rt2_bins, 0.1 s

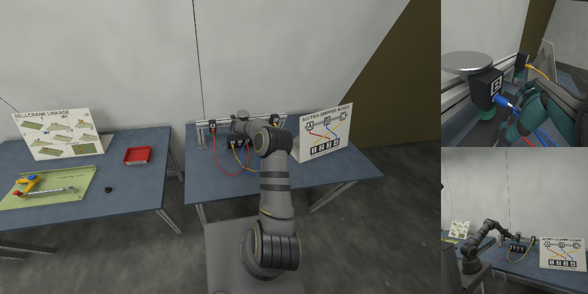R 662 -111 161, 54 3 -84, 7 -100 1, 37, tips 12 5 97, 13 74 98, 5 37 62. Base. Head -9 49. Camera 17 147 782, 65 -10 -75, -15 -99 0

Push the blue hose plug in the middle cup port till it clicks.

0 127 128 129 128 128 128 127 128 128 128 128 128 128 128 128 128 128 128 128 128 128
